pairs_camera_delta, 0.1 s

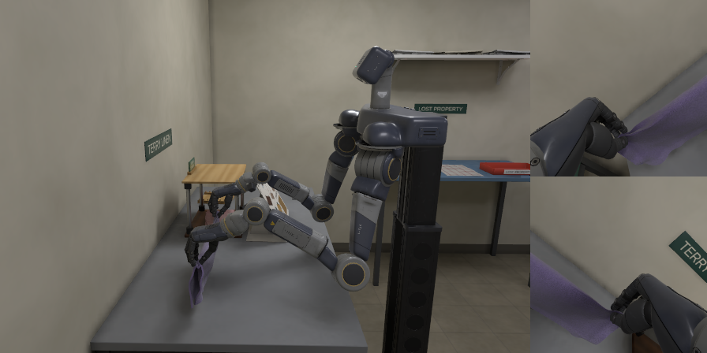R -190 143 1535, -34 91 24, -94 -32 -13, 1, tips 14 35 125, 20 50 126, 4 51 126, -13 47 122, -28 49 109. L -198 240 1153, -34 91 24, 94 35 -1, 2, tips 14 -33 125, 22 -50 126, 4 -50 126, -13 -47 121, -27 -49 109. Base. Camera 1508, 0 -97 -24

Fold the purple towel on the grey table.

R: position x=-14 y=-10 z=-3 rotation rx=-0.2 ry=-0.3 rz=+0.2 grip=-1 thumb thumb_x=+3 thumb_y=+22 thumb_z=-8 index index_x=+0 index_y=-14 index_z=-5 middle middle_x=+0 middle_y=-6 middle_z=-3 ring ring_x=+0 ring_y=+0 ring_z=+0 little little_x=+0 little_y=+1 little_z=+0 | L: position x=-15 y=-11 z=-3 rotation rx=+0.1 ry=-0.6 rz=+0.3 grip=-2 thumb thumb_x=+3 thumb_y=-21 thumb_z=-7 index index_x=-2 index_y=+12 index_z=-5 middle middle_x=+1 middle_y=+6 middle_z=-3 ring ring_x=+0 ring_y=+0 ring_z=+0 little little_x=+0 little_y=+0 little_z=+0 | base forward=+0 left=+0 turn_left=+0.0
